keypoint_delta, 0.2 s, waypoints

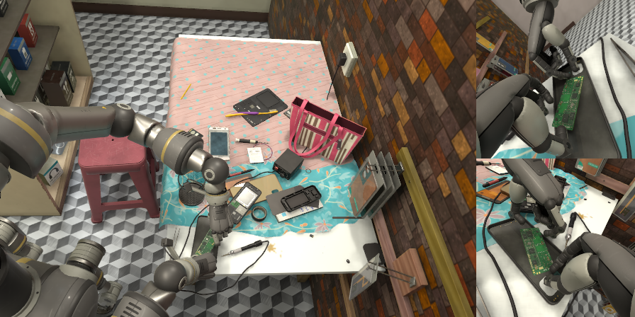R -7 1009 372, -16 92 36, 96 5 28, 0, tips 12 31 105, 13 50 104, 5 37 62, -8 34 55, -18 33 50. L 31 1004 447, 1 100 -5, -21 5 98, 24, tips 13 -14 90, 13 -65 91, 5 -36 63, -8 -34 56, -18 -33 50. Camera 1022, 8 81 58, 100 -10 0

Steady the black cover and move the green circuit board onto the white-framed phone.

R501502499494499499502499501t500500500i499501502m500500499r500500500l501500499 L496501495491499495513500513t500500500i500500500m500500500r500500500l500499500
